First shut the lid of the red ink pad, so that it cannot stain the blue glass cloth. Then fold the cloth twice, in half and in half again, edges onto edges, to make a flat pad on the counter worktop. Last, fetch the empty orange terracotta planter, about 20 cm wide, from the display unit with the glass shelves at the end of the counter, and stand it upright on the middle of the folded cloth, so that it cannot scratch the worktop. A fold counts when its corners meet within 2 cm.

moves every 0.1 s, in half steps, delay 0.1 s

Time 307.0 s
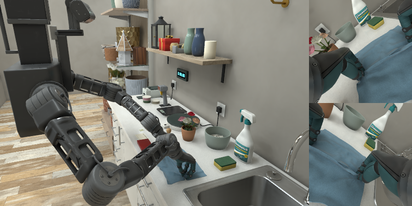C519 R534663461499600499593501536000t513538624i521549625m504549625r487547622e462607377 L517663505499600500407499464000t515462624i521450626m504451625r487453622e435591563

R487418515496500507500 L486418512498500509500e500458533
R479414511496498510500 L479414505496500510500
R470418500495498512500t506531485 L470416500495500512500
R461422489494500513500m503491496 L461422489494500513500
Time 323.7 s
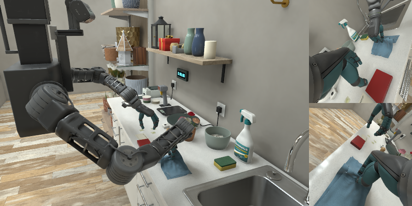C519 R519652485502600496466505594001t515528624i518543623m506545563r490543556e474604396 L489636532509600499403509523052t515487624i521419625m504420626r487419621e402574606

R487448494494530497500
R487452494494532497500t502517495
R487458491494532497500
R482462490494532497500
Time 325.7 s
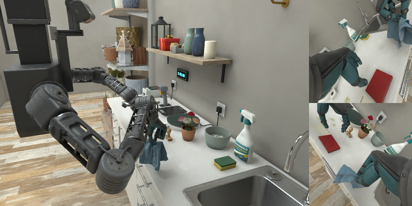C519 R498630474485597484574522564001t514528624i518543623m506545563r490543555e470598379 L489636532509600499403509523052t515487624i521419625m504420626r487419621e402574606

R475500488497532503500
R477500490497532503500
R477500490496534502500
R475502488496534502500
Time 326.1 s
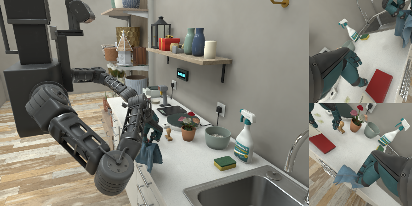C519 R493630472480597486587524544001t514528624i518543623m506545563r490543555e469599380 L489636532509600499403509523052t515487624i521419625m504420626r487419621e402574606

R477500487496532502500
R478500488499530501500e500504506
R483500492499524501500e503498506
R487500494499518501500e506494503
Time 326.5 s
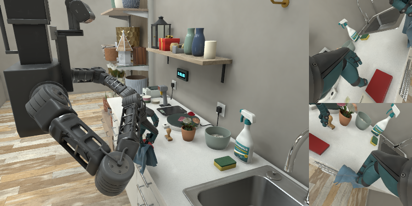C519 R487630470476597489594526521001t514528624i518543623m506545563r490543555e469601382 L489636532509600499403509523052t515487624i521419625m504420626r487419621e402574606

R493500496499512501500e506494503
R497500497
hold
hold
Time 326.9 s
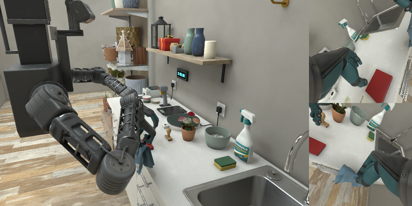C519 R486630469474596490596527511001t514528624i518543623m506545563r490543555e470600382 L489636532509600499403509523052t515487624i521419625m504420626r487419621e402574606

hold
hold
hold
hold
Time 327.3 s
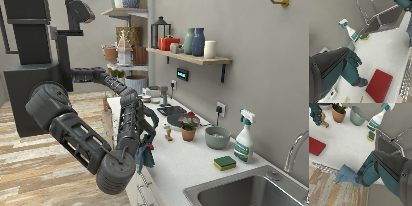C519 R486630469474596490596527512001t514528624i518543623m506545563r490543555e470600382 L489636532509600499403509523052t515487624i521419625m504420626r487419621e402574606

hold
hold
hold
hold
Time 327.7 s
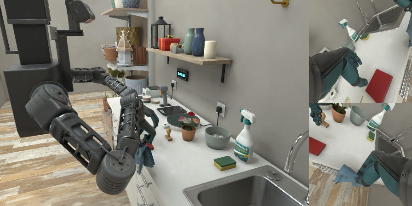C519 R486630469474596490596527512001t514528624i518543623m506545563r490543555e470600382 L489636532509600499403509523052t515487624i521419625m504420626r487419621e402574606

hold
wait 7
R497502500
R486508495499500501500
R474518490497500506500e498492490
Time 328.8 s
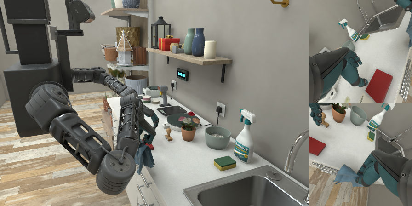C519 R485630469474596490596527512001t514528624i518543623m506545563r490543555e470600382 L489636532509600499403509523052t515487624i521419625m504420626r487419621e402574606

R471536487495500509500e498486485
R477550490495500512500e494496486
R490560496496498510500
R504564501498500509500
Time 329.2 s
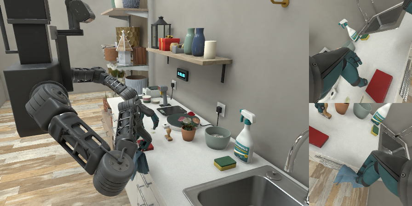C519 R480639466468594487594533511001t514528624i518543623m506545563r490543555e469599380 L489636532509600499403509523052t515487624i521419625m504420626r487419621e402574606

R527548511496500510500
R551528522496500510500
R562514527496500510500
R564512528496500510500
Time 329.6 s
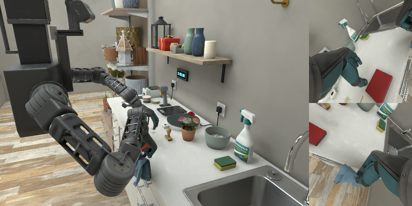C519 R486648469461591485591540510001t514528624i518543623m506545563r490543555e469602383 L489636532509600499403509523052t515487624i521419625m504420626r487419621e402574606

R564516525496500510500
R564520525495500509500
R561522525495500509500
R561522525496500510500
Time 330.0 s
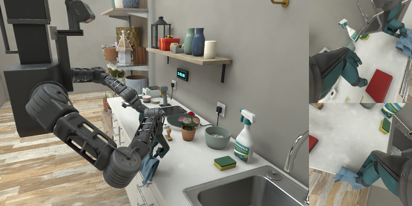C519 R500651474454587482587548508001t514528624i518543623m506545563r490543555e473603392 L489636532509600499403509523052t515487624i521419625m504420626r487419621e402574606

R559524524498500509500
R559526524497500506500
R559526524497500506500
R561524525497500506500
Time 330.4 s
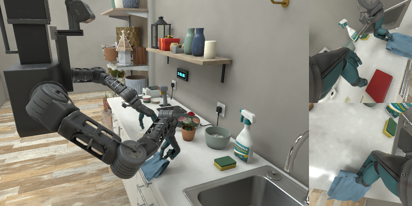C519 R512656479448583480584554507001t514528624i518543623m506545563r490543555e477604403 L489636532509600499403509523052t515487624i521419625m504420626r487419621e402574606

R561522525
R559522524
R558518523
R553514521
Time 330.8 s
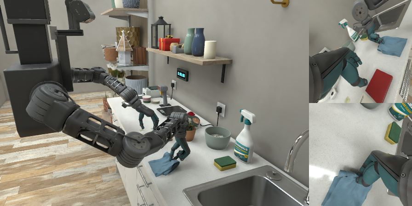C519 R525661484446582479583556507001t514528624i518543623m506545563r490543555e479602416 L489636532509600499403509523052t515487624i521419625m504420626r487419621e402574606

R545508519
R532506513
R516502506
hold
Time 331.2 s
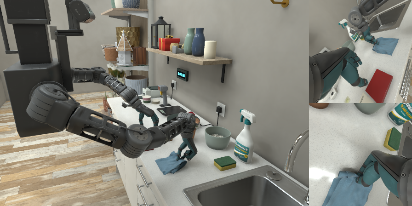C519 R534663488447582479583556507001t514528624i518543623m506545563r490543555e481599426 L489636532509600499403509523052t515487624i521419625m504420626r487419621e402574606

hold
hold
L504502496498498493500
L509502490498496482500
L513504482497492473500
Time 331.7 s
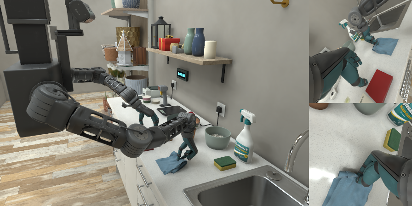C519 R534663488447582479583555507001t514528624i518543623m506545563r490543555e481599427 L490636532511599498403511522052t515487624i521419625m504420626r487419621e402575606

L516506479496490469500
L516506477494490465500
L516506477494490465500
L517508478494490465500e495554482
